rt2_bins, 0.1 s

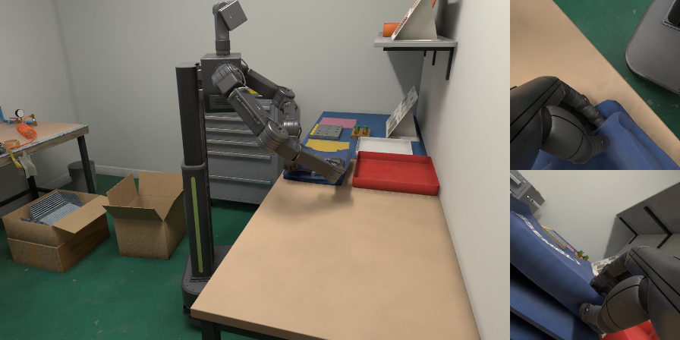R 530 -177 862, 22 60 -77, 26 72 64, 6, tips 14 33 103, 17 52 105, 4 51 105, -11 49 103, -24 48 92. L 339 -105 863, 22 61 -76, 26 72 65, 5, tips 12 -32 104, 18 -49 105, 3 -50 105, -11 -47 103, -24 -46 92. Base. Camera 139 -1720 1496, 2 93 -37, 100 -3 -2

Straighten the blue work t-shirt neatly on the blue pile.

0 128 128 128 128 128 128 199 128 124 129 128 131 129 128 130 128 129 130 128 128 131 128 128 128 128 128 128 128 202 128 133 129 128 125 128 128 125 128 128 126 127 128 126 128 128 128 128
